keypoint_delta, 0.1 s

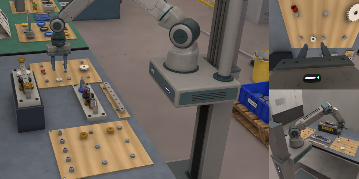R -330 793 1743, 0 100 0, 91 0 41, 46. Base. Camera 870, 2 46 89, 100 -5 0

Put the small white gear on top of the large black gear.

R498526502499500500499501500 B500500500
